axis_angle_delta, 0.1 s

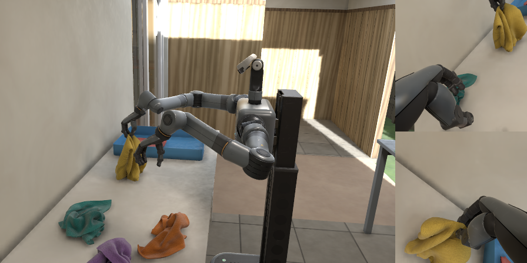R 676 -50 1026, -7 1 -100, 100 -1 -7, 0, tips 17 45 121, 24 58 125, 6 57 125, -13 51 121. L 475 354 1062, 0 0 -100, -97 26 0, 50, tips 17 -14 124, 27 -80 125, 6 -80 125, -16 -80 121. Base. Camera 187 1628 1605, 8 -95 -30, -100 -9 3

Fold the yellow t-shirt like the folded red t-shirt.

right position: -1.6 0.0 -1.6; rotation: 0.40 -0.91 -0.13 0.5; thumb: 0.4 2.5 -1.3; index: -0.2 -2.0 -0.9; middle: 0.0 -1.0 -0.5; ring: 0.0 0.0 0.0
left position: 0.0 0.0 0.0; gripper: 5.0; thumb: 0.0 0.0 0.0; index: 0.0 0.0 0.0; middle: 0.0 0.0 0.0; ring: 0.0 0.0 0.0
base: 0.0 0.0 0.0
